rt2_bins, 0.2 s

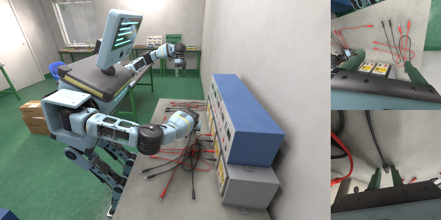R 574 77 815, 8 51 -86, -99 15 0, 28. L 475 423 1070, 4 -34 -94, 38 88 -30, 110. Base. Camera 529 -728 1444, -13 85 -51, 99 14 -3

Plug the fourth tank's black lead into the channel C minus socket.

0 128 128 128 128 128 128 255 128 128 128 128 128 128 0 128 128 128
